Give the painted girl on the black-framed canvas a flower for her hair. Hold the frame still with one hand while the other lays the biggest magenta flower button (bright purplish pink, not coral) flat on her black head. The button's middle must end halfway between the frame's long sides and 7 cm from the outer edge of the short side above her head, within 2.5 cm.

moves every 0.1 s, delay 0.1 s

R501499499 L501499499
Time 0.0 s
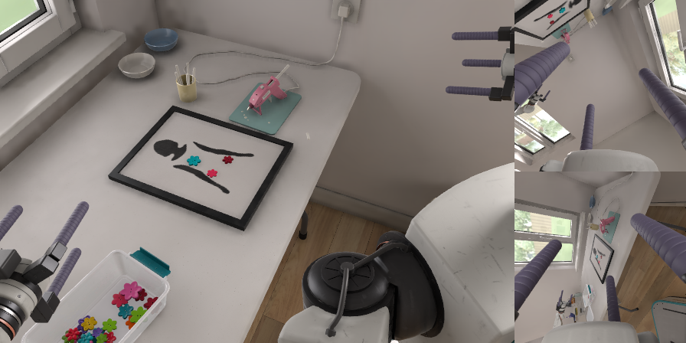C547 R605648476423534554563542565116e720664379 L416647363512516598407469517116e481613239

R498500499 L502502500499503503500
R494502499 L505506501498508508500
R488504498499499499500 L506509502496512511500
R482506497499498498500 L506510502496513511500
R477507497499498497500 L506511502496514511500
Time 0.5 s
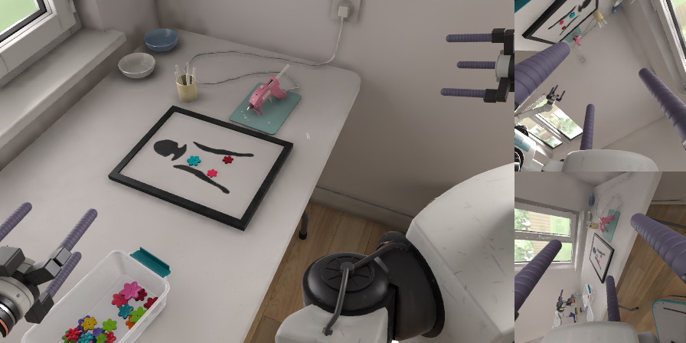C547 R602650475422535553563542565116e721662381 L418650364522522595414459530116e477613241

R472509497498498497500 L506511502496513512500
R470510496498497497500 L506510501496513512500
R470511495498497498500 L506510501496513512500
R470510495498497498500 L506510501496513511500
R471509496499497497500 L506509501496513511500
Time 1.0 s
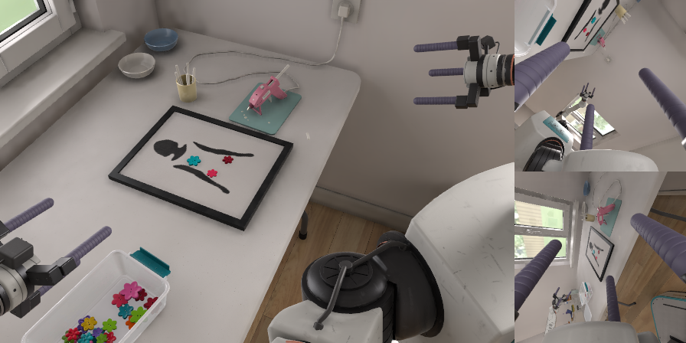C547 R585656474422541547562541567116e721647396 L421656365539536585435445553116e469613246

R472509496499498497500 L505510500496512511493
R472509496498498498500 L505510500496512511500
R472509496498497498500e478454531 L505510500496512511487
R471510496498497497500e474461532 L505510500496513512500
R470510495498497497500 L505510500496513512493
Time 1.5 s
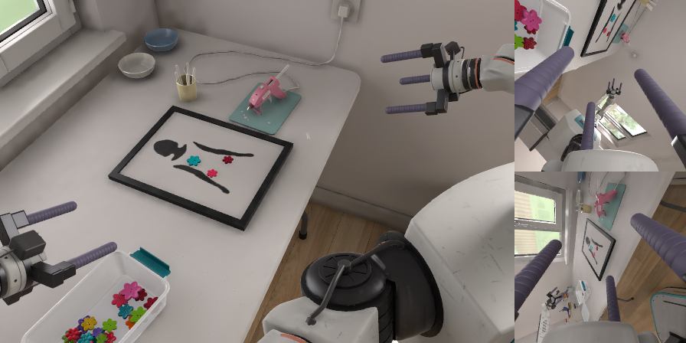C547 R569661472422547542561540569116e713620413 L423662365548551571463438569103e462613252

R469510495499497497500 L504510500496513512500
R470510496499498497500 L504511500496513512494
R470510495498498498500 L504510500496513512500
R470509496498497498500 L505510500496513512494
R471510496498497497500 L504510499496513512500
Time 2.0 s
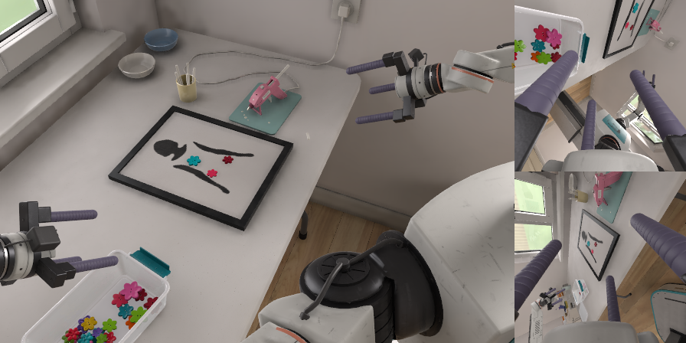C547 R551667470423553537560539570116e695607430 L425669366551567554496439579085e457614257

R471510496499497497500 L504510499496513512494
R471511496499497498500 L503510499496513512500
R471511496498498498500 L503510500496513512494
R471511496498498497500 L503510500495513512500
R471512496498497497500 L502510500496513512494
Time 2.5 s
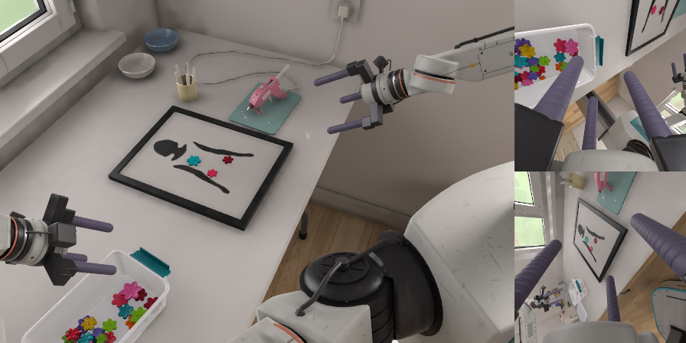C547 R534674468425558531559538572116e676602442 L426675366545581536529448580072e453615261

R471513496498497498500 L502511499496513512500
R473514496499497498500 L502510499496513512494
R473514496499497497500 L502509500496513512500
R473514497498498497500 L501510499496513512494
R473516497498498497500 L501510499496513512500
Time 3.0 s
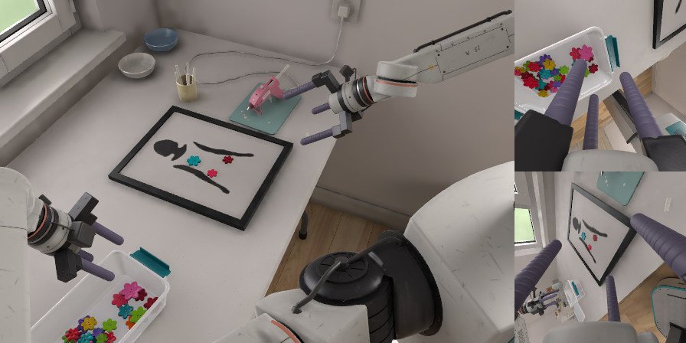C547 R518682466427563525557537574116e656600449 L426681366533592520558464573055e449616265

R474517496499497498500 L501509499496513512500
R476519497499497498500 L501509499496513512500
R479520498498498498500e466503503 L500509499496513512500
R482520498499499498500e471507503 L500509500496513512500
R487518498500499499500e480513504 L500510499496512512500
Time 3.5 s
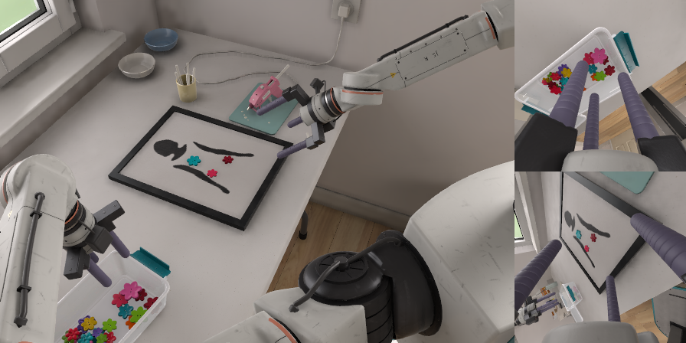C547 R504693465429568519555537575116e637602452 L426687366514599506581485557054e447618268

R493514499 L500510499496512511500
R497509500 L500509499497510509500
R499506500 L500509499499505505500
R500504499 L501507499
L501503500
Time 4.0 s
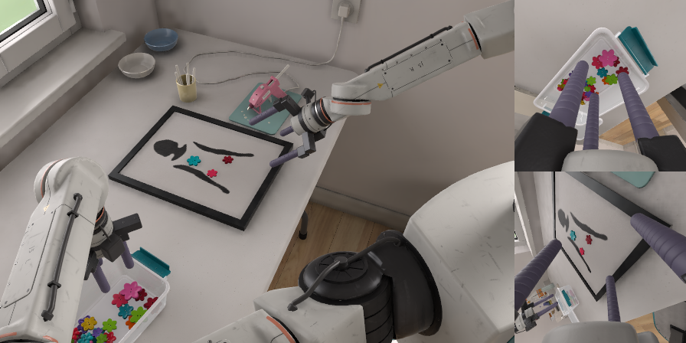C547 R500700465429568519555536575116e631607454 L425693366500600500590500543054e446619269

hold
hold
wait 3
R502498499 L502498499
hold
hold
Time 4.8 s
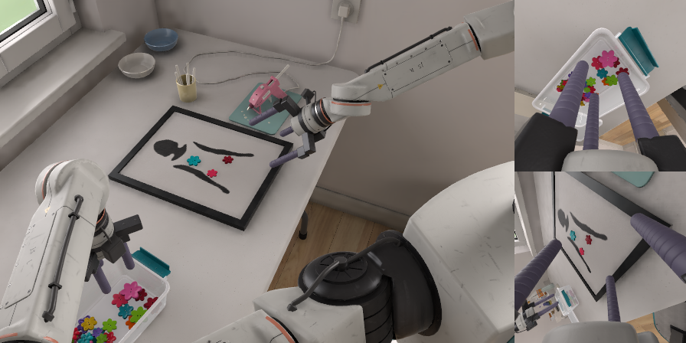C547 R500700465429568519555536575116e631608454 L425694366500600500590500544054e445619269

hold
R501503500 L502507499
R501507500 L502517499
R501511499 L502529499500499500500
R501511500 L502537499
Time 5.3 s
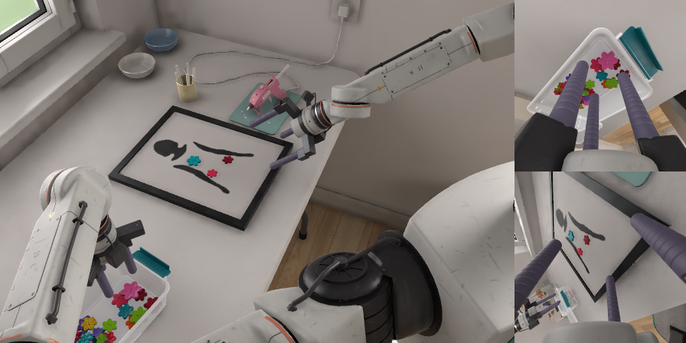C547 R500702465429568519555536575116e631609454 L426699365500600500590500544054e445619270

R502509500 L502533499
R502506500 L501524499
R501503499 L501515499
R501504499 L501509499
L501504500
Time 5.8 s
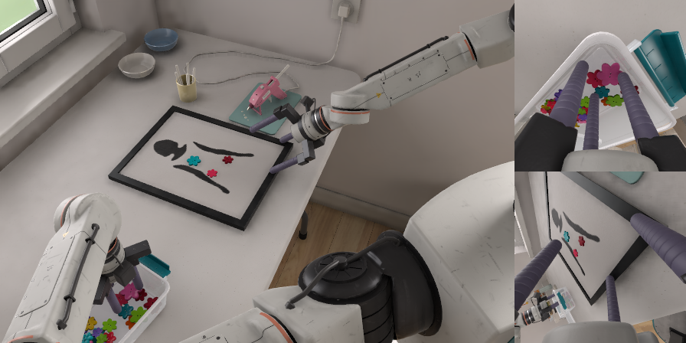C547 R501705465429568519555537575116e631614455 L426714365500600500590499544054e443622272

hold
hold
hold
L501499500500500500479
Le499497502
hold
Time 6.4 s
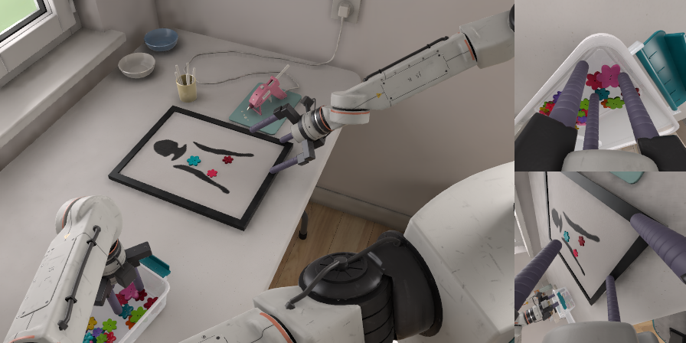C547 R501706465429568519555537575116e631614455 L426715365500600500590500544050e443622273

hold
hold
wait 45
L501496499
L501490499
L501482500
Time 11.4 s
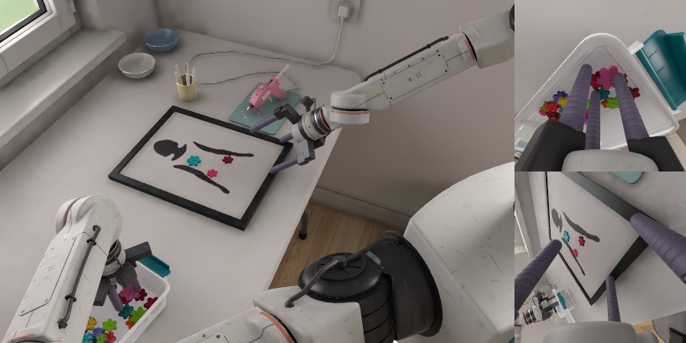C547 R500706465429568519555537575116e631614455 L426714365500600500590500544040e443621273

L501474500
L501468500
L500465500
L500470500
L501479500
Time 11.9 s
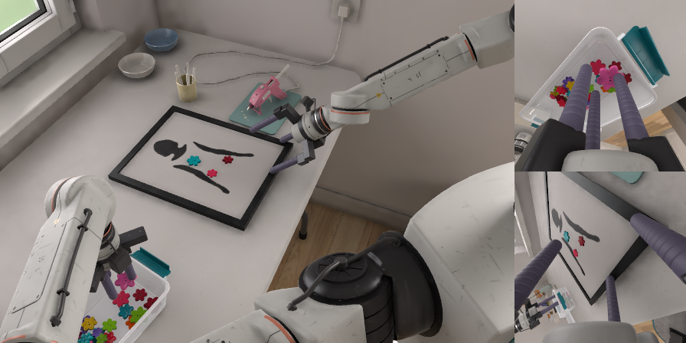C547 R501706465429568519555537575116e631614455 L426698365500600501590500544040e446619269

L501488500
L500494500
hold
hold
hold
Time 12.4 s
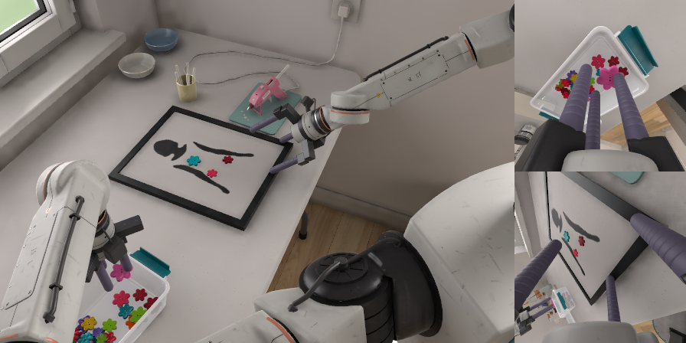C547 R500706465429568519555537575116e631614455 L426694365500600500590500544040e446619269

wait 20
L502497509
L502495520
L501495533
L501495544
L502496550500500501500
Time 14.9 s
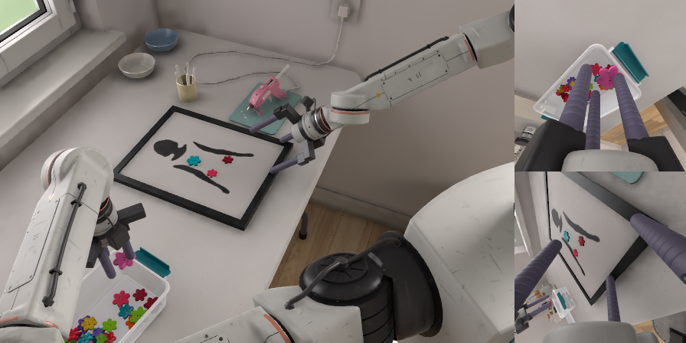C547 R501706465429568519555537575116e631614455 L426693374501600500590499544040e441623276

L502498552
L502499553
L502500553
L502501552e493525555
L502501552e497523555
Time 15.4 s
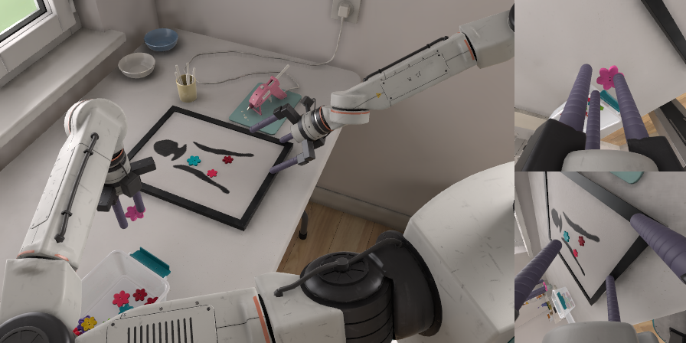C547 R500706465429568519555536575116e631614455 L426692402501600500590500544040e431636304

L502501552e501520555
L502500552
L502501552
L501501552e511510555
L501503552e515510555
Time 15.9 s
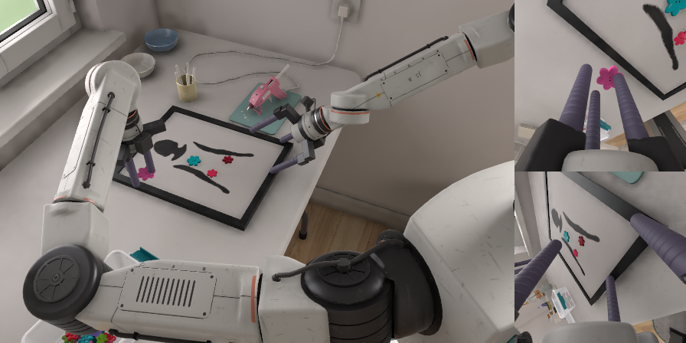C547 R501706465429568519555536575116e631614455 L427693431501600499590500544040e432645334

L501506552e518506554
L501509551e522506554
L501512550e526506552
L501518545e527504547
L501523539e528505542
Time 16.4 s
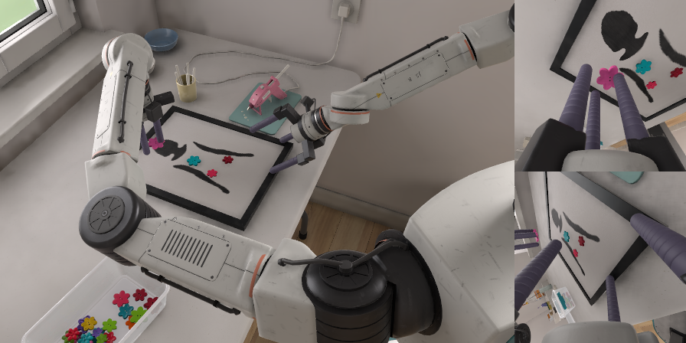C547 R501706465429568519555536575116e631614455 L428698459501600499590499544040e443649364

L500527527e523508530
L500530514e515511516
L499524504
L499515500
L499506499
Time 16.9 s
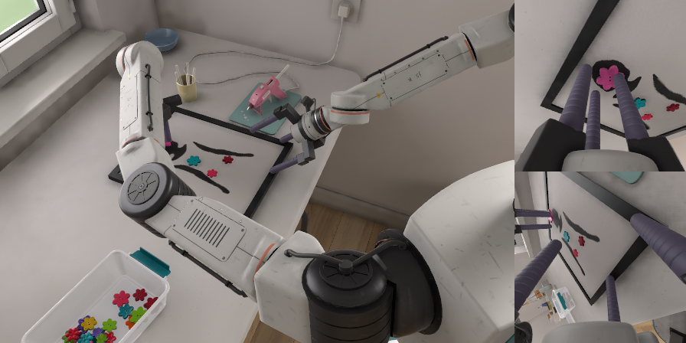C547 R501706465429568519555537575116e631614455 L428712472500600500590500544040e453652377

hold
hold
L501500499
L501500499500500500513
hold
hold
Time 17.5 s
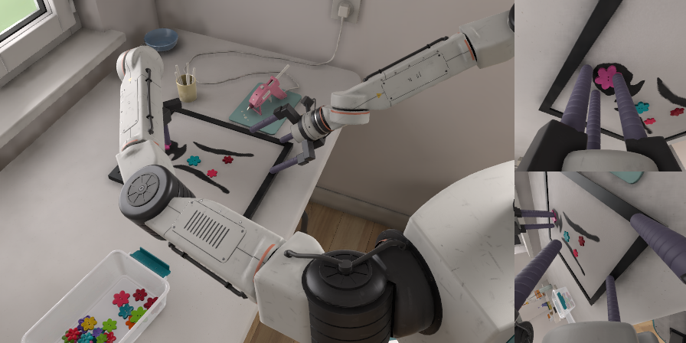C547 R501706465429568519555537575116e631614455 L428713472500600500590500544037e453653377

hold
hold
L501493499
L500485499502500501500
R501500500 L500480499506500504500
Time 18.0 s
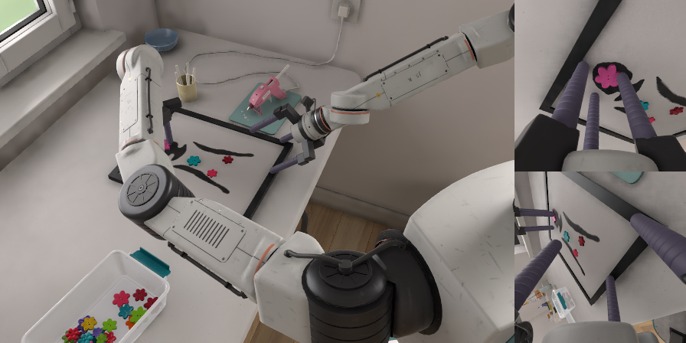C547 R501706465429568519555537575116e631614455 L428712472500600501590500544051e452653377

R501496500 L500480499510500506500
R502489499 L502480498512500507500e483506472
R503480498 L504479495513500508500e483506468
R507474497 L506479492514500509500e483505465
R513470496 L506481490515500509500e485506464
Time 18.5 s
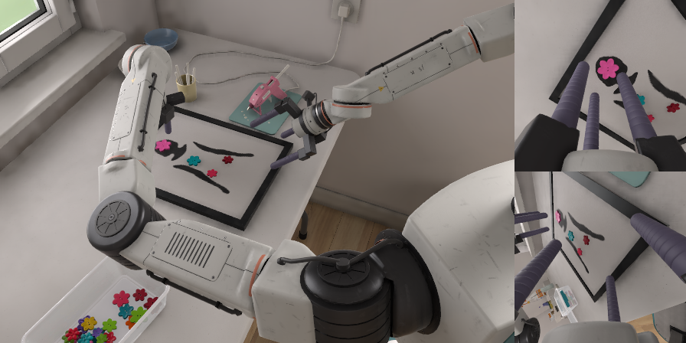C547 R501700465429568519555536575116e632610454 L428701471487597521589503545051e443653362

R517470496 L508484489515500509500
R517474495 L508484488515500509500
R516480495 L509485488515500509500
R512486496 L508486489513500508500
R507491498 L507489491510500506500
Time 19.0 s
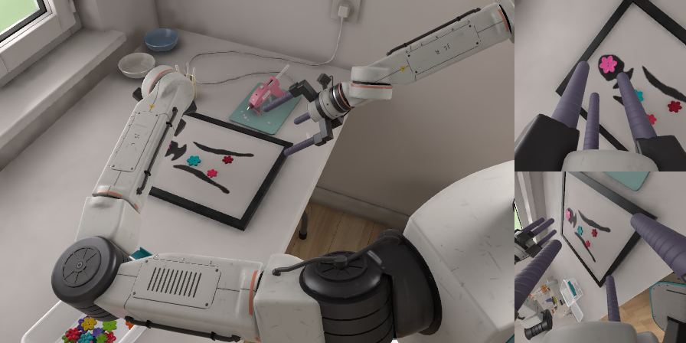C547 R509686463429568519555536575116e641597450 L432693465470583547589506546051e435654341

R503496499
hold
L501499500
hold
hold
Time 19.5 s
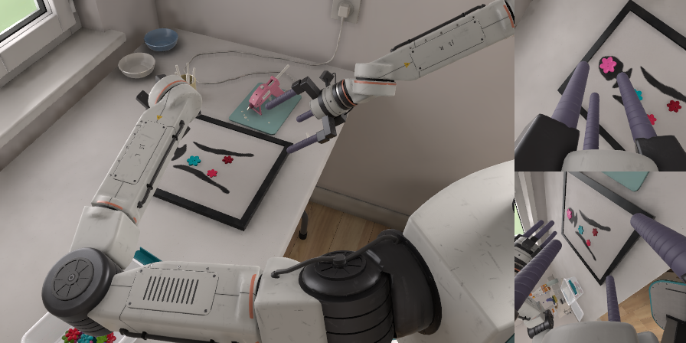C547 R510685462429568519555536575116e642595449 L433691464467579552588506547051e434654335

hold
L501499499
hold
L501499499
hold
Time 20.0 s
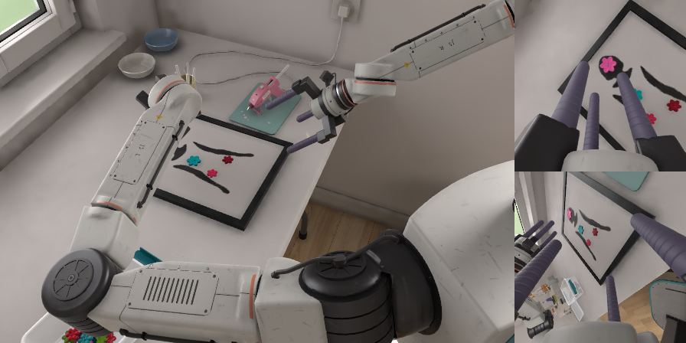C547 R510685462429568519555536575116e642595449 L433691463467579552588506547051e434654335

hold
hold
hold
hold
hold
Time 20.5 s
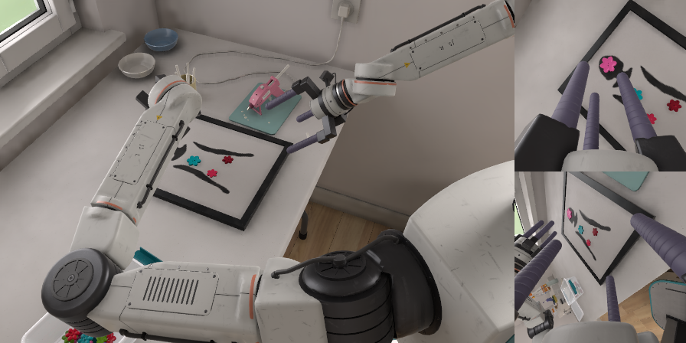C547 R510685462429568519555536575116e642595449 L433691463467579552588506547051e434654335

done
